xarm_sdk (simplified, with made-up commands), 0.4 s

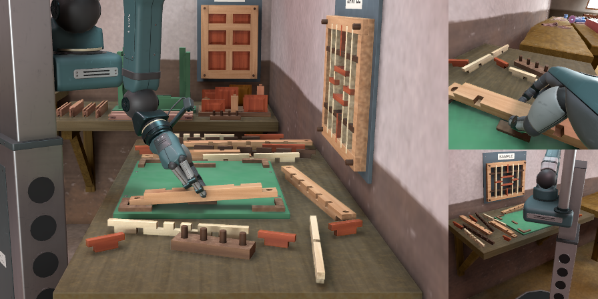R 109 -472 50, 47 -36 -80, -59 -81 1, 14, tips 15 27 124, 16 66 125, 6 45 63. Base. Camera -576 -1487 413, 58 79 -22, 81 -59 1
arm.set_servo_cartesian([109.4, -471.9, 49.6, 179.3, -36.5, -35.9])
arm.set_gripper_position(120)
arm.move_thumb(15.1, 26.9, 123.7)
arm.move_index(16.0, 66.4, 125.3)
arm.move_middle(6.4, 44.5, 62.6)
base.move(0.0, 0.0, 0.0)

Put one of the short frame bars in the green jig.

arm.set_servo_cartesian([105.0, -472.0, 45.6, 179.3, -35.7, -35.9])
arm.set_gripper_position(0)
arm.move_thumb(16.4, 40.9, 119.8)
arm.move_index(17.8, 51.4, 121.1)
arm.move_middle(6.4, 44.6, 62.5)
